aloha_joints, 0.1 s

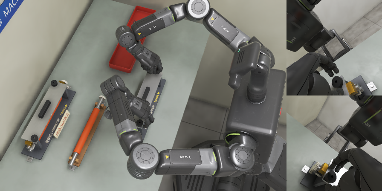R joints 125 15 -125 68 -33 105 39, 488 -130 122, 0 0 -100, -100 -2 0, 35, tips 15 22 125, 23 72 125, 6 72 126, -10 40 66, -22 39 60. L joints 112 27 -97 82 133 -110 -119, 445 134 122, 0 -1 -100, 100 3 0, 35, tips 15 -22 124, 24 -71 125, 6 -72 125, -10 -41 66, -21 -39 59. Torso joints 180. Base. Camera 219 784 1456, 16 -49 -85, -95 -33 1
[1.951, 0.478, -1.687, 1.424, 2.323, -1.920, -2.075, 0.36, 0.015, -0.022, 0.124, 0.024, -0.071, 0.125, 0.006, -0.072, 0.125, -0.010, -0.041, 0.066, -0.021, -0.039, 0.059, 2.186, 0.264, -2.184, 1.181, -0.569, 1.837, 0.688, 0.36, 0.015, 0.022, 0.125, 0.023, 0.072, 0.125, 0.006, 0.072, 0.126, -0.010, 0.040, 0.066, -0.022, 0.039, 0.060, 0.180, 0.000, 0.000, 0.000]

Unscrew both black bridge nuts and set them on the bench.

[2.077, 0.365, -1.869, 1.449, 2.270, -1.979, -2.516, 0.37, 0.015, -0.021, 0.124, 0.024, -0.071, 0.125, 0.006, -0.072, 0.125, -0.010, -0.040, 0.065, -0.021, -0.039, 0.059, 2.214, 0.380, -2.216, 1.260, -0.428, 1.632, 1.049, 0.36, 0.015, 0.022, 0.125, 0.023, 0.072, 0.125, 0.006, 0.072, 0.126, -0.010, 0.041, 0.066, -0.022, 0.039, 0.060, 0.180, 0.000, 0.000, 0.000]
